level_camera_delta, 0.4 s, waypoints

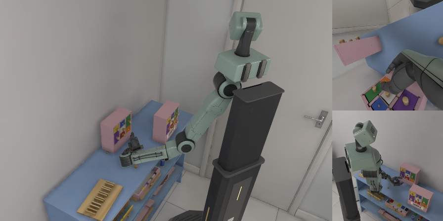R -108 1249 1476, -19 -23 96, 39 88 28, 19, tips 20 30 149, 20 83 150, 8 53 89, -14 49 79. Base. Camera 1375, 4 57 82, 100 -8 0

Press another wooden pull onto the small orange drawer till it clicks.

R500505490480528538499t500499500i500500500m500499500r500500499
